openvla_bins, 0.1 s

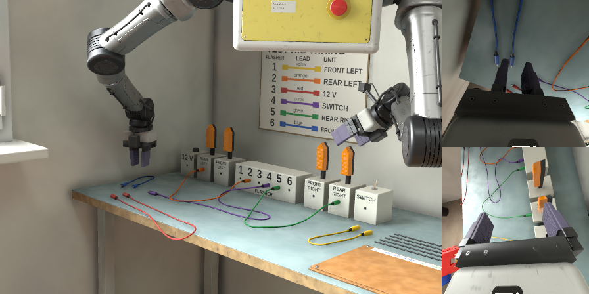R 338 -24 1556, -62 50 61, 71 2 70, 94. L -261 48 1911, -2 98 20, 94 9 -34, 27. Base. Camera 456, 2 -99 -17

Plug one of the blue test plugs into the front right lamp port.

128 128 128 128 128 128 255 126 130 128 128 128 128 72 128 128 128
